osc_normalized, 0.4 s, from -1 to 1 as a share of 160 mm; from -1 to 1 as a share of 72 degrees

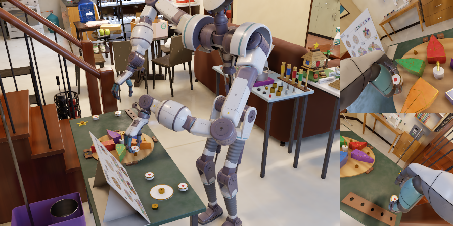R 379 -541 964, 0 1 -100, 98 -21 0, 66, tips 21 15 154, 30 101 155, 6 101 154. L 608 -95 862, 0 0 -100, -96 -27 0, 36, tips 21 -29 153, 30 -85 155, 6 -86 155. Camera 1435 1262 1819, -56 -70 -43, -77 64 -3

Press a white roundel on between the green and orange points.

[0.000, 0.000, 0.000, 0.000, 0.000, 0.000, -0.11, 0.000, 0.000, 0.000, 0.000, 0.000, 0.000, 0.000, 0.000, 0.000, -0.004, -0.013, -0.013, 0.000, 0.000, 0.000, 0.64, 0.001, -0.006, -0.003, 0.000, 0.000, 0.000, 0.000, 0.000, 0.000]
